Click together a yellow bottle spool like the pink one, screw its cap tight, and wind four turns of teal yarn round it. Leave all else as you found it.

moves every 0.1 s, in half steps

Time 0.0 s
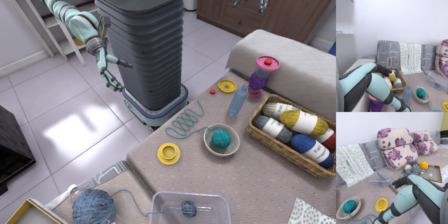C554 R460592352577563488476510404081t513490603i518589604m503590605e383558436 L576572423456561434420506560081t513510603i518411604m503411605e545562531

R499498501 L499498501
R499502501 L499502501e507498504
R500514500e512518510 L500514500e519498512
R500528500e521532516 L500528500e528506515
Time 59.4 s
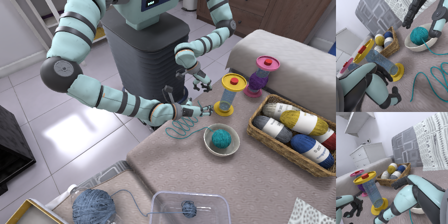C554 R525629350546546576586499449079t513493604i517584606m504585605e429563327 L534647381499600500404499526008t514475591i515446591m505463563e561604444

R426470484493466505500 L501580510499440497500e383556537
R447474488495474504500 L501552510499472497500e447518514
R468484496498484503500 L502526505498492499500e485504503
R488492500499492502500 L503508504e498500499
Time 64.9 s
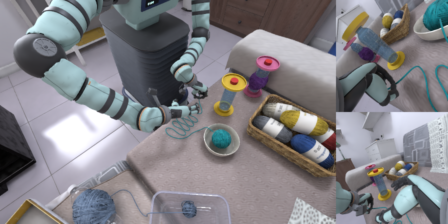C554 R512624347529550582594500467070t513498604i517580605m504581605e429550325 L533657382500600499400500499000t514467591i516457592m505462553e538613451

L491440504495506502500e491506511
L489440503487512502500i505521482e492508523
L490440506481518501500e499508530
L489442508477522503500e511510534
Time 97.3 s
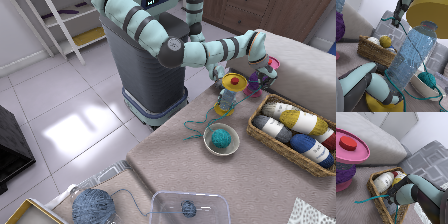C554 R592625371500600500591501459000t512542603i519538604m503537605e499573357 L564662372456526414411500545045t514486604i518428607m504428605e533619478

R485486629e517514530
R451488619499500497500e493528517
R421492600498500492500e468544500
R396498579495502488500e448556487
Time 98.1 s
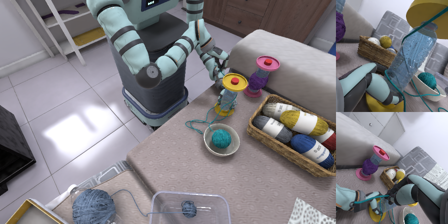C554 R552625394518598495583482447000t512542603i519538604m503537605e478593355 L564662372456526414411500545045t514486604i518427607m504428605e533619478

R393524421497528485500e382522457
R404532402493530487500e384506458
R402532392486538492500e387504473
R394524390481546496500e390506491
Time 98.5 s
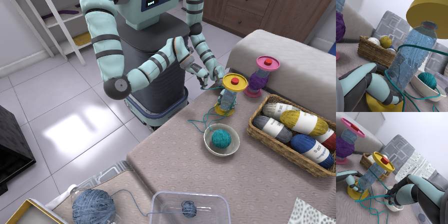C554 R531631372524596483565471429000t512542603i519538604m503537605e453596346 L564662372456526414411500545045t514486604i518428607m504428605e533619478

R388514393480548498500e392502501
R382506399479546500500e392496504
R376500403481546501500e396486506
R373496403483546502500e398478507
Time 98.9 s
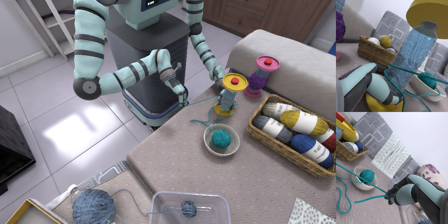C554 R506632349517592465537461416000t512543602i519538604m503537605e429594345 L564661372456526414411500545045t514486604i518428607m504428605e533619478

R373492403482544504500e404468508
R375492404482544504500e413462508
R375492404485544503500t503514493e414460518
R373492403486542504500
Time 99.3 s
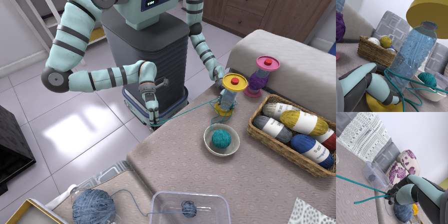C554 R479630327502588452510452413000t512543602i519538604m503536605e408585347 L564661372456526414411500545045t514486604i518427607m504428605e533619478

R374490402488538505500e425446515
R374490402491534504500e433446517
R374490402492534502500e444444514
R374488402492534502500e455450514
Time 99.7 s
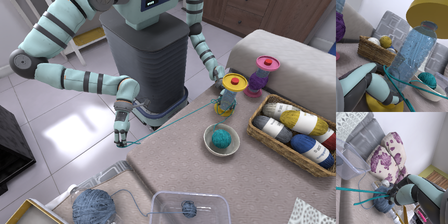C554 R452629305489585448489447416000t512543602i519538604m503536605e393572350 L564661372456526414411500545045t514486604i518427607m504428605e533619478

R374488402492534502500
R379488405494532503500
R402488422494526503500e493462492
R427490445496520503500
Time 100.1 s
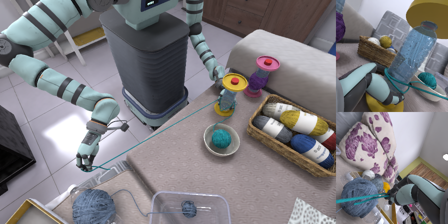C554 R429628286477582448473444422000t512543602i519538604m503536605e388562350 L564662372456526414411500545045t514486604i518427607m504428605e533619478

R461492471497512501500
R487492490
hold
hold
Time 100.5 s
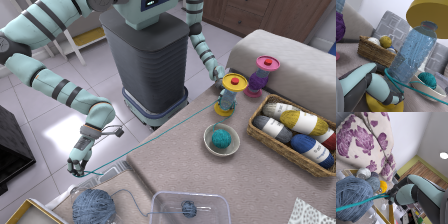C554 R425627284475582449470443424000t512543602i519538604m503536605e388561350 L564662372456526414411500545045t514486604i518427607m504428605e533619478

hold
hold
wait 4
R499496502
hold
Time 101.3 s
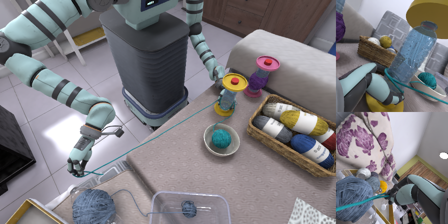C554 R425627284475582449470443424000t512543602i519538604m503536605e388561350 L564662372456526414411500545045t514486604i518427607m504428605e533619478

hold
hold
R527498513502494501500
R556500527502490501500
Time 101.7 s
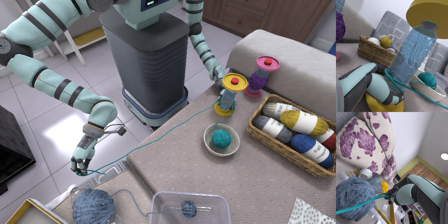C554 R429627286476582448472443422000t512543602i519538604m503536605e388562350 L564662372456526414411500545045t514486604i518427607m504428605e533619478

R588502540503484499500e520544497
R610504550503478499500e531554494
R620504556503476499500e537562496
R621504559504474497500e543562497
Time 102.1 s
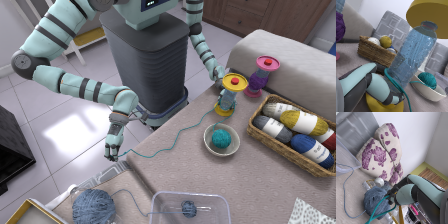C554 R453629297485584447485445418000t512543602i519538604m503536605e394573349 L564662372456526414411500545045t514486604i518427607m504428605e533619478

R616504567506472497500e542554498
R610502573508470498500e542548498
R606504580508466498500e542542498
R603504586508466498500e545538498
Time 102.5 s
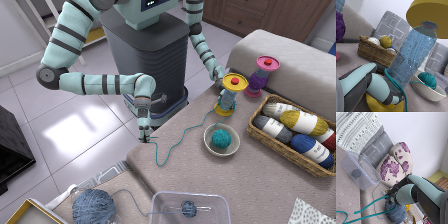C554 R477630314498586450504450414000t512543602i519538604m503536605e403585350 L564662372456526414411500545045t514486604i518427607m504428605e533619478

R601502586511466497500e549538498
R602502585511464497500e555536496
R603502586511464497500e560534495
R604502581511464497500e567530494
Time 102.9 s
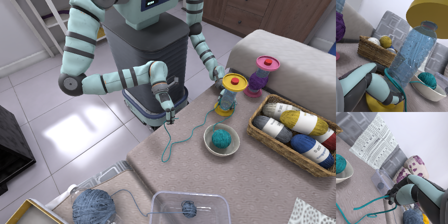C554 R500631333511590458526456414000t512543602i519538604m503536605e416593350 L564662372456526414411500545045t514486604i518427607m504428605e533619478

R605502566512464500500e573516484
R608502549514462503500e578500471
R611500530519458506500e581482458
R615498516520456509500e584468453
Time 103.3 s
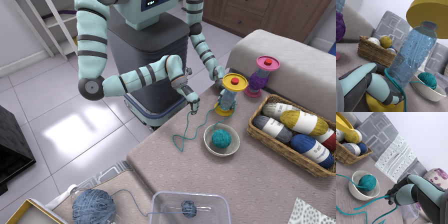C554 R524632343517594472552467421000t512543602i519538604m503536605e433595345 L564662372456526414411500545045t514486604i518427607m504428605e533619478

R616498510519456511500e587458455
R617498508519456511500e590452459
R616496506521458512500e592450467
R616494501519460511500e597450479
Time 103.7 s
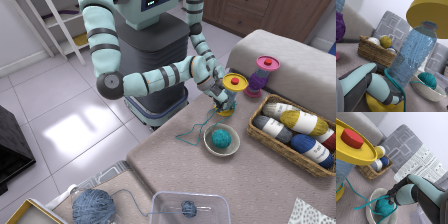C554 R549633345514599490577483438000t512543602i519538604m503536605e453586338 L564662372456526414411500545045t514486604i518428607m504428605e533619478

R617486497516468512500e603450492
R616478494511474513500
R612472505507478513500
R609472522505480512500
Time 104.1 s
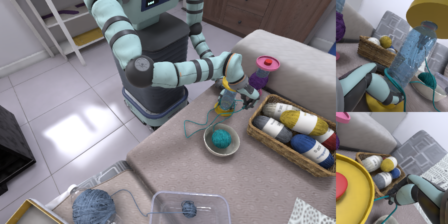C554 R574629347504600498588496453000t512543602i519538604m503536605e477576339 L564662372456526414411500545045t514486604i518428607m504428605e533619478

R599474544504484509500
R587476565502490505500
R568478584502496501500e576484561
R548482598e558490556
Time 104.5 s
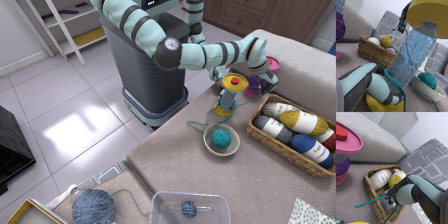C554 R591625363500600500591500459000t512543602i519538604m503536605e497571352 L564662372456526414411500545045t514486604i518428607m504428605e533619478

R523486607
R497490611
R472490608
R450492598499500497500e492522507
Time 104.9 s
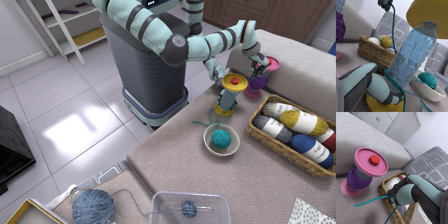C554 R588623387501600500591499459000t512543602i519538604m503536605e501573360 L564662372456526414411500545045t514486604i518427607m504428605e533619478

R426494582497500494500
R408500565496502491500
R396502542497508489500
R388504520498514487500e435552477
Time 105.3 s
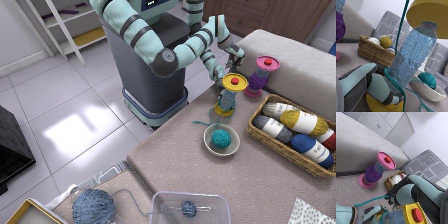C554 R568623399510599497589490456000t512544602i519538604m503536605e493582357 L564662372456526414411500545045t514486604i518427607m504428605e533619478

R387506494496518486500e422548472
R391508469496520486500e409544470
R402518445498522487500e401530463
R412526428498524487500e400514458
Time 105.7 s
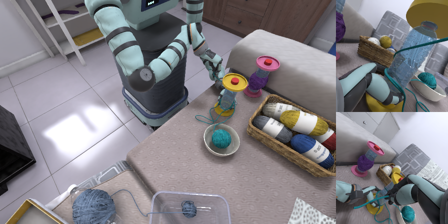C554 R546626390521598494579479443000t512544602i519538604m503536605e473591350 L564662372456526414411500545045t514486604i518427607m504428605e533619478

R416528416492526489500e401506463
R416526409489532491500e403506473
R413524405484538496500e405508486
R409522405483540497500e408508496
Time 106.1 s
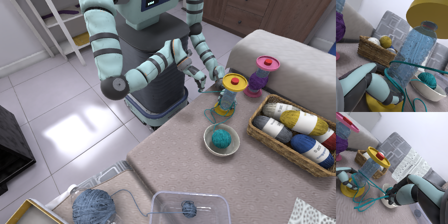C554 R529631369524595480561469427000t512544602i519538604m503536605e452593343 L564662372456526414411500545045t514486604i518427607m504428605e533619478

R402516408484540500500e408502501
R399512411483540502500e409498502
R397510414483540502500e414490502
R395508413485540503500e416482503
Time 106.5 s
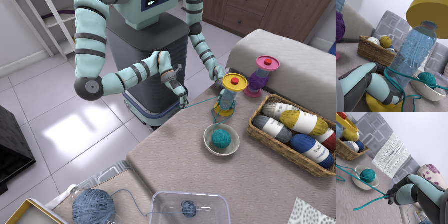C554 R507634349517592464538461416000t512544602i519538604m503536605e432592342 L564662372456526414411500545045t514486604i518427607m504428605e533619478

R395506413485538503500e419478505
R394508415485538503500e418484516
R397508414487538502500e420486524
R395506413487536502500e427480523
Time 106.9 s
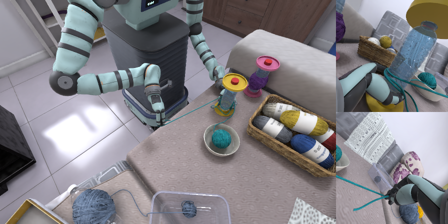C554 R485636330505588453515453413000t512544602i519538604m503536605e414587345 L564661372456526414411500545045t514486604i518427607m504428605e533619478

R396504412487534502500e434476523
R400504412491532504500e447472516
R419502427494526503500e463476509
R442502449495518502500e475488511
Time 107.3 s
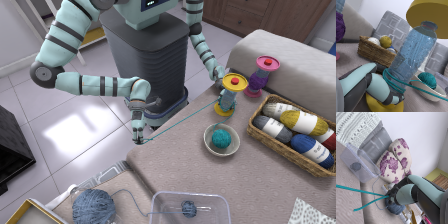C554 R466637312494586449497448414000t512544602i519538604m503536605e402581348 L564662372456526414411500545045t514486604i518427607m504428605e533619478

R469500473e487498511
R491496492
hold
hold
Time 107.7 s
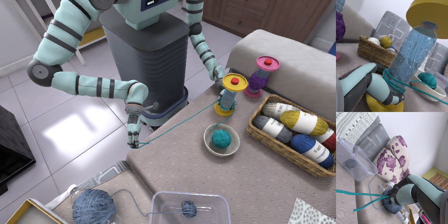C554 R464637310493585448495448415000t512544602i519538604m503536605e400581349 L564662372456526414411500545045t514486604i518427607m504428605e533619478

hold
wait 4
R522494517502494501500
R549492535504486500500
R578488553505478498500e533526494
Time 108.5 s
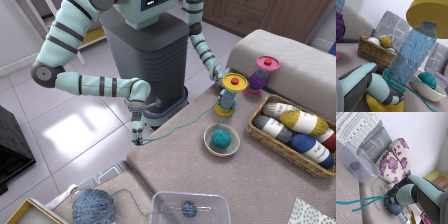C554 R469637314495586449500449414000t512544602i519538604m503536605e402583350 L564662372456526414411500545045t514486604i518427607m504428605e533619478

R599484565508470498500e545530489
R607484571510466499500e553534491
R608484572509466496500e560534490
R609484571511466497500e569530488
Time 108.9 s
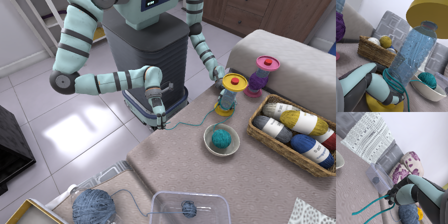C554 R491634329508589455520454413000t512544602i519538604m503536605e413591348 L564662372456526414411500545045t514486604i518427607m504428605e533619478

R610486566512466500500e575522485
R610488553513464501500e580508476
R612492538514462503500e583492466
R614496522517460507500e585476458
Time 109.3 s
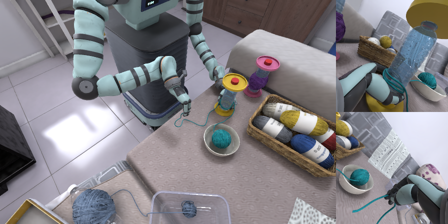C554 R516632341516593466543462418000t512544602i519538604m503536605e431593344 L564662372456526414411500545045t514486604i518427607m504428605e533619478

R617496513520458509500e585460456
R617496508522456510500e585454458
R613496506519456511500e586450466
R614496505519458511500e590452475
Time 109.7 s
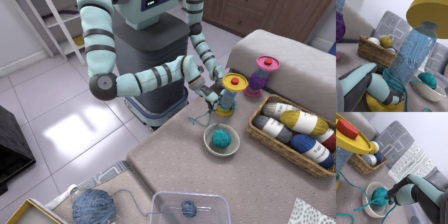C554 R541633345516597484570478432000t512544602i519538604m503536605e450585337 L564662372456526414411500545045t514486604i518427607m504428605e533619478

R616492501519462511500e596450485
R615484496514468512500e603452496
R613476495508474514500e609452511
R611472507507480513500e612458526
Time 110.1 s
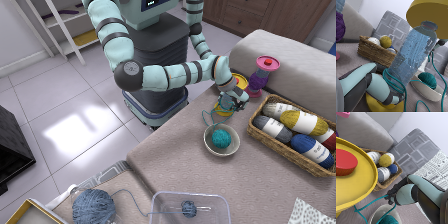C554 R566631345507600497586492449000t512544602i519537604m503536605e473575337 L564662372456526414411500545045t514486604i518428607m504428605e533619478

R607470526506482510500e609464543
R597474548503486506500e600476554
R584476568503492504500
R564480586502496501500
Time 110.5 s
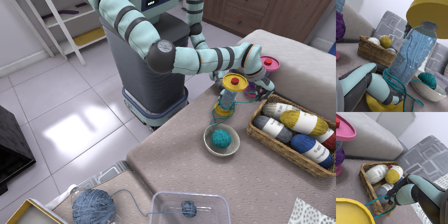C554 R587627356500600500591500459000t512544602i519537604m503536605e494569348 L564662372456526414411500545045t514486604i518428607m504428605e533619478

R545482599
R521486606
R497488608e523504533
R471490605
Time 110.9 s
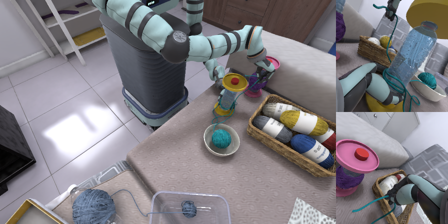C554 R592624379501600500591500459000t512544602i519537604m503536605e502569358 L564662372456526414411500545045t514486604i518428607m504428605e533619478

R448492597499500497500
R426496582498500495500
R408500565496502491500e464536482
R395502540495508488500e450540474
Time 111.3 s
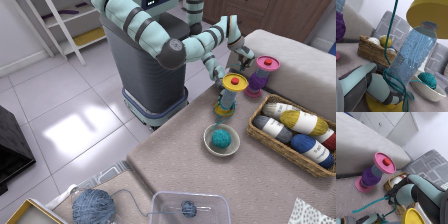C554 R577623397506600498591494459000t512544602i519537604m503536605e497576357 L564662372456526414411500545045t514486604i518427607m504428605e533619478

R389504518498514487500e439548475
R387506494498518487500e426550472
R390508471496520486500e415544468
R401516447496522486500e407530461
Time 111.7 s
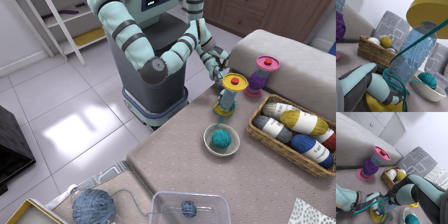C554 R553624396517598495584483448000t512544602i519537604m503536605e481586350 L564662372456526414411500545045t514486604i518427607m504428605e533619478

R414524429498522487500e403516460
R419528415494526490500e403510464
R418528408489532491500e406508475
R415526406485536494500e408510485
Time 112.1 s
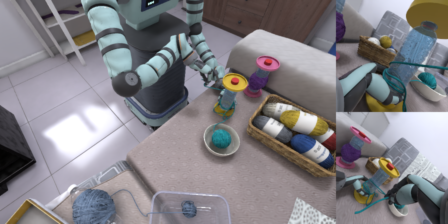C554 R536630377525596487570473434000t512544602i519537604m503536605e460589342 L564662372456526414411500545045t514486604i518427607m504428605e533619478

R412524407483540497500e412512494
R413528405484540500500e417506497
R414530404484538500500e421496497
R415534402485536498500e429490497
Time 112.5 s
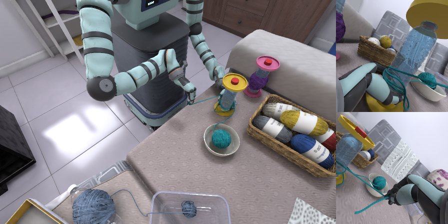C554 R518636356521593470548464420000t512544602i519537604m503536605e441590340 L564662372456526414411500545045t514486604i518427607m504428605e533619478

R419534407487534499500e436488499
R435528424490528501500e445498508
R452518446493520501500e459504511
R474508472496512500500
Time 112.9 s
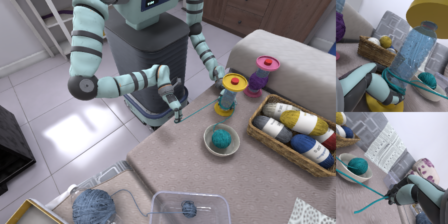C554 R504642339515591460531458415000t512544602i519537604m503536605e429588340 L564662372456526414411500545045t514486604i518427607m504428605e533619478

R491500491497504501500
hold
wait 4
R500498500
hold
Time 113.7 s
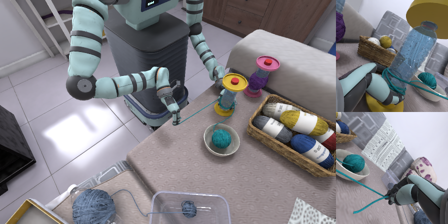C554 R503643337514590459529457415000t512544602i519537604m503536605e428588340 L564662372456526414411500545045t514486604i518427607m504428605e533619478

hold
R517494503502494501500
R540490506505486503500 Lt500489499i500502500m500508499
R563484510510478506500 Lt499503501i500497499m500499500
